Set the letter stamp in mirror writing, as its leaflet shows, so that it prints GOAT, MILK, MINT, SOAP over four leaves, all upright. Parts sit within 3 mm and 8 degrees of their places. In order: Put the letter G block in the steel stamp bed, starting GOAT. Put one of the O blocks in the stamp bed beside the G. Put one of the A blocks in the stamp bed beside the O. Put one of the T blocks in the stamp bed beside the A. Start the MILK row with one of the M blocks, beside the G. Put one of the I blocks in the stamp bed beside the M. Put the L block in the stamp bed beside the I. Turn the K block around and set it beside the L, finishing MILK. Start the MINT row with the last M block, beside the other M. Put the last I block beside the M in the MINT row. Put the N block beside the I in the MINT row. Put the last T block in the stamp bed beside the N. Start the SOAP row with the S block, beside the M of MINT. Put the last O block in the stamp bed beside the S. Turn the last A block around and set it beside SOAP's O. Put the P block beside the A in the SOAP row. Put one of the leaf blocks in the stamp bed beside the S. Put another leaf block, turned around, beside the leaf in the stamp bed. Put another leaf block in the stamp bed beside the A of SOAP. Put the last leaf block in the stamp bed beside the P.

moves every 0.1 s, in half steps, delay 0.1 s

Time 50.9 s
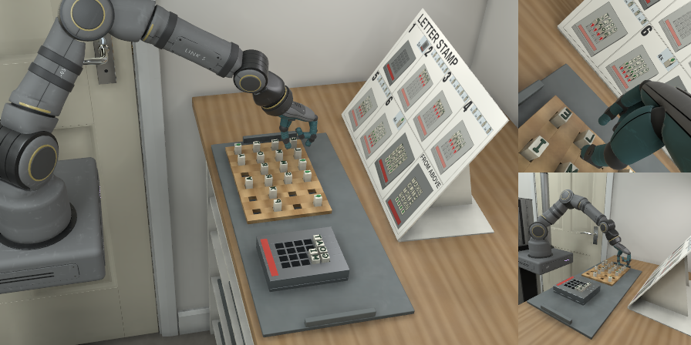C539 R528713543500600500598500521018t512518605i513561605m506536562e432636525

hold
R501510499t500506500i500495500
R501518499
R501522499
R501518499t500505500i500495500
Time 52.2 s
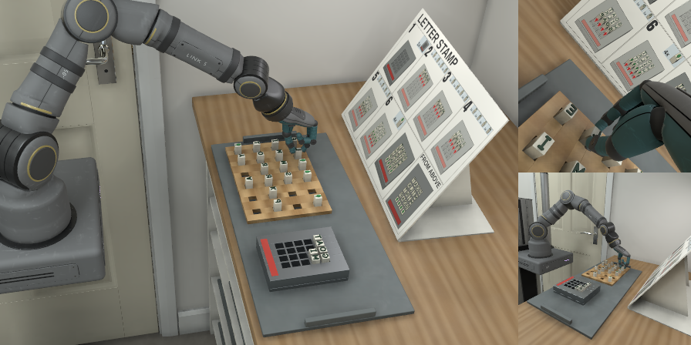C539 R528717543500600500598500521002t513529604i513550605m506536561e433636525

R502454490t501511496i502490497m500500497
R501442480m500500497
R501448460
R501462436t501510497m500500497
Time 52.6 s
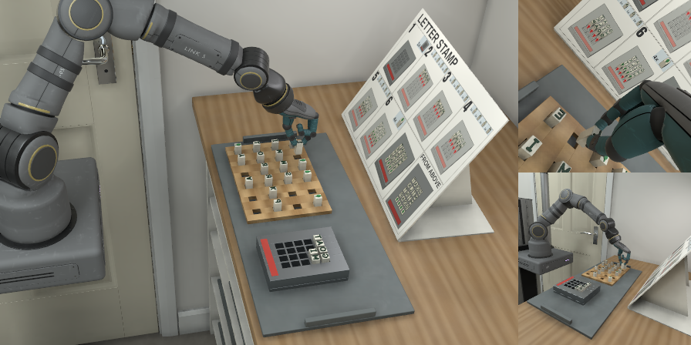C539 R528709540500600500598500521002t513530604i514551605m506537558e431634523

R502476408
R504482384500502503500
R505484370m500500498
R504486363e508478441
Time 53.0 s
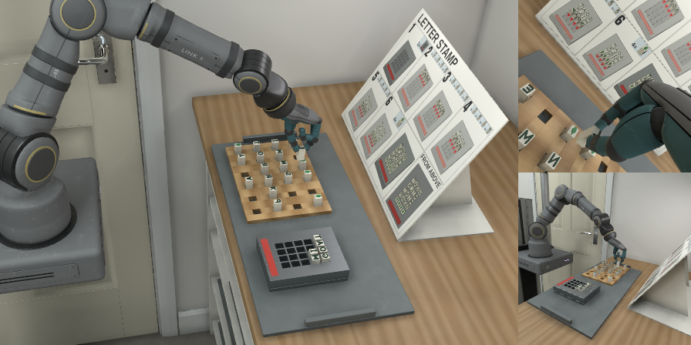C539 R529706525500600500598500521002t513529604i514551605m506537556e431629515

R502488361500502500500e509482442
R502492361m500501498e510488447
R504496360500502500500e515492448
R504498360e520498451
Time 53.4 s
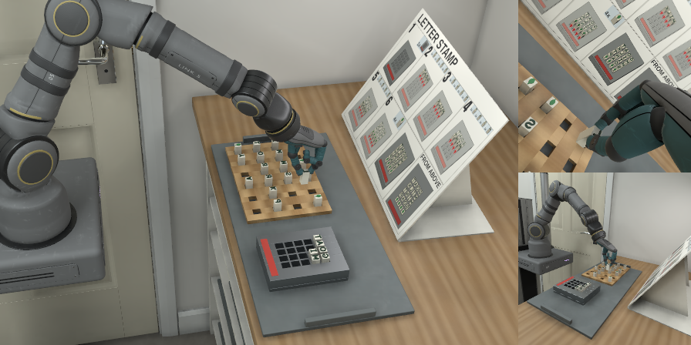C539 R529704504500600500598500520002t513529604i514551605m506537553e433627506

R504500360500502500500
R504504363
R502506373
R503508388500502500500
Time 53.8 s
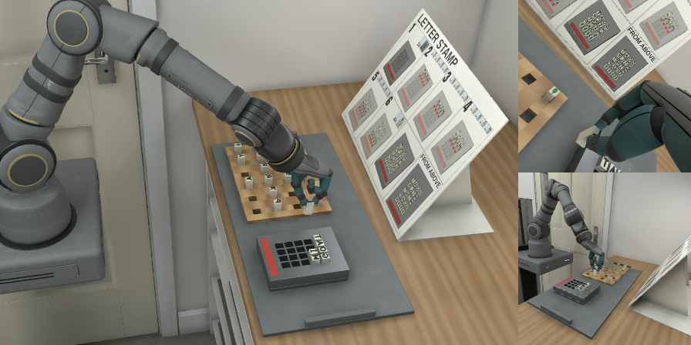C539 R530705485500600500598500519002t513529604i514551605m506538553e436627500

R502506414
R501506439
R500512465
R501520483
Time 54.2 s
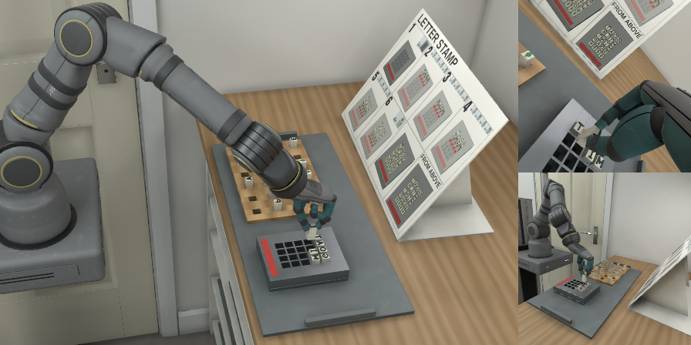C539 R530706471500600500598500518002t513529604i514551605m506538553e440629495

R500520494
hold
hold
Rt502510497
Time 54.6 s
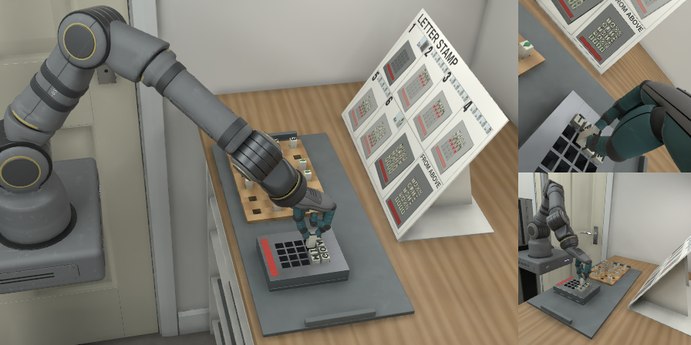C539 R530709470500600500598500518002t513529604i514551605m506538553e441630494

hold
hold
hold
hold
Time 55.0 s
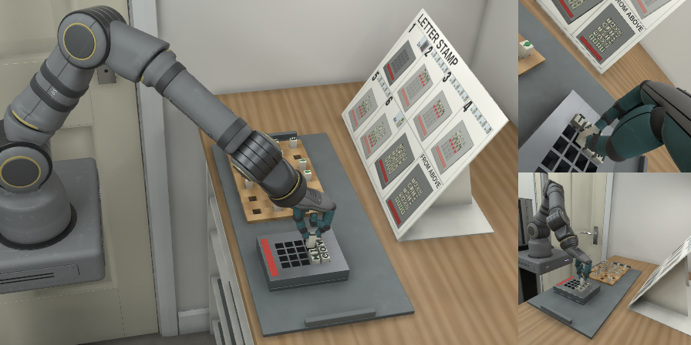C539 R530709470500600500598500518002t513529604i514550605m506538553e441630494

R501500501
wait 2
R501502501
R503506500
R501510499
R501514499
